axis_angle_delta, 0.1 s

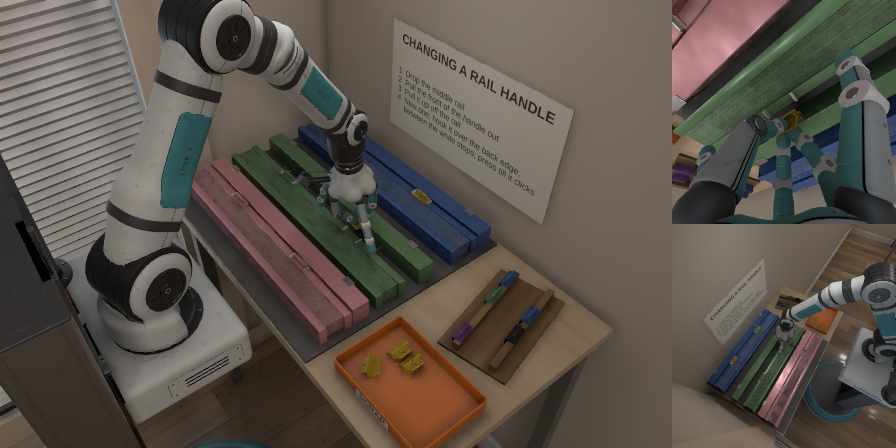R 543 126 51, 9 0 -100, 100 1 9, 0, tips 0 -7 145, 89 -29 145, 5 7 147, -5 7 147, -100 -33 140. Base. Camera -37 -654 942, 41 60 -68, 81 -58 -3

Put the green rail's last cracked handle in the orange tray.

position: 0.0 0.0 0.7; rotation: -0.25 0.96 -0.14 0.2; gripper: 3.4; thumb: 0.0 3.2 -2.7; index: 0.1 0.0 -0.1; middle: -1.9 -2.6 -2.7; ring: 1.9 -2.7 -2.6; little: 0.0 0.0 0.0
base: 0.0 0.0 0.0
